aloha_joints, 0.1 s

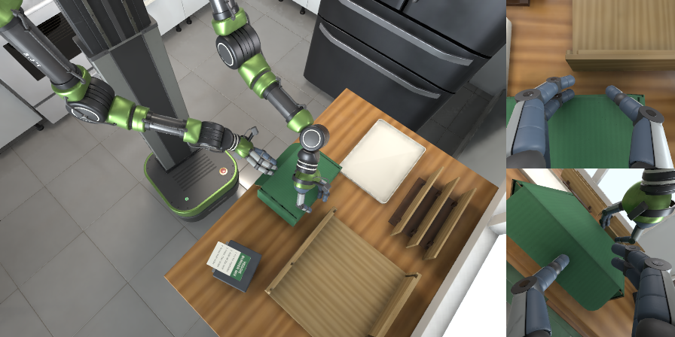R joints -43 0 74 21 -28 32, 513 141 93, 90 35 -27, 43 -56 71, 62, tips 0 -41 146, 12 38 147, -12 38 147. L joints 0 21 60 48 -59 62, 703 158 92, 53 1 -85, 3 -100 0, 45, tips 0 31 145, 12 -31 146, -12 -32 147. Torso joints 817. Base. Camera 778 -176 993, -30 26 -92, 65 76 0
[0.008, 0.363, 1.054, 0.834, -1.029, 1.075, 0.36, 0.000, 0.031, 0.145, 0.012, -0.031, 0.146, -0.012, -0.032, 0.147, -0.754, 0.003, 1.292, 0.373, -0.492, 0.564, 0.49, 0.000, -0.041, 0.146, 0.012, 0.038, 0.147, -0.012, 0.038, 0.147, 0.817, 0.000, 0.000, 0.000]

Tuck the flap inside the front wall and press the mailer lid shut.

[0.007, 0.358, 1.059, 0.831, -1.029, 1.086, 0.35, 0.000, 0.031, 0.145, 0.012, -0.031, 0.146, -0.012, -0.029, 0.146, -0.754, 0.012, 1.281, 0.361, -0.478, 0.572, 0.47, 0.000, -0.038, 0.146, 0.012, 0.038, 0.147, -0.012, 0.039, 0.147, 0.817, 0.000, 0.000, 0.000]
